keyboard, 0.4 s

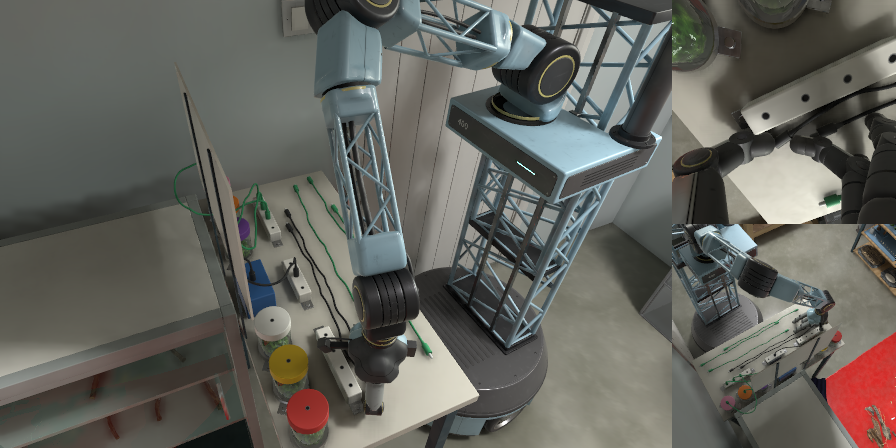R 80 820 457, 0 100 6, 7 -6 100, 16, tips 0 -23 158, 30 107 169, 0 17 160, -30 106 171. Camera 1678, 1 67 74, 100 -1 0

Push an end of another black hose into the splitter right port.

> d29 r27 w13 x15 thumb 0 -4 3 index 0 -10 5 middle 0 6 6 ring 0 -5 2
